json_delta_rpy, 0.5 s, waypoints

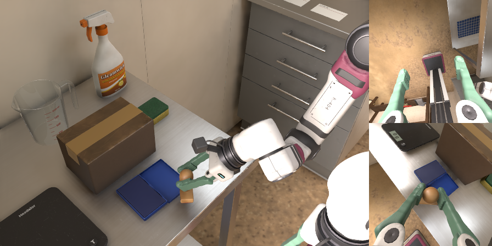R 443 -397 92, 46 -57 -68, -78 -63 0, 24. L 524 -59 245, 0 0 -100, 0 -100 0, 100. Camera 830 -39 793, -52 -48 -71, -68 73 0

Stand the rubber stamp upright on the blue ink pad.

{"right": {"position": {"x": 63.8, "y": -74.8, "z": 3.8}, "rotation": {"roll": 0.2, "pitch": -0.5, "yaw": 16.9}, "grip": 0.20}, "left": {"position": {"x": 0.1, "y": -1.7, "z": -0.3}, "rotation": {"roll": 0.1, "pitch": 0.1, "yaw": 0.0}}}
